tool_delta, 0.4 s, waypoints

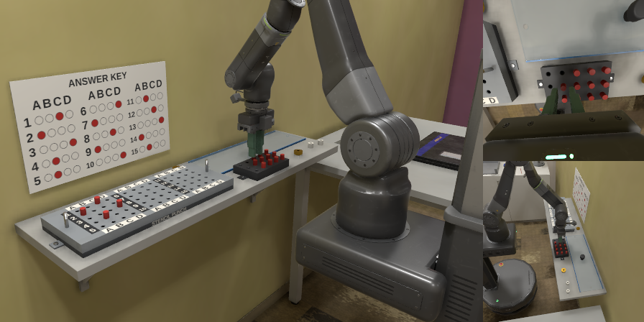R 45 432 1200, 0 100 0, 66 0 75, 22. Base. Camera 498, 0 36 93, 100 -1 0

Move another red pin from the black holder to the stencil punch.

R500499525500500500500
